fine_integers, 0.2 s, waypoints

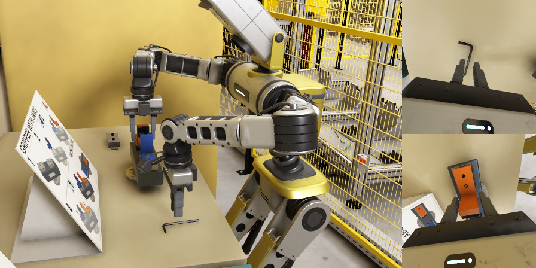R 391 -75 113, 0 0 -100, -100 6 0, 48. L 367 254 43, 0 0 -100, -2 -100 0, 20. Base. Camera 607 1196 611, -28 -89 -36, -96 29 3
39107,-7547,11259,-21543,22811,-40,4755,36744,25372,4302,-31411,237,35,2049,0,0,0

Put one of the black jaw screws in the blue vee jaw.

39106,-7549,12509,-21529,22804,-31,4756,36743,25374,4300,-31411,236,36,2049,-3,0,0
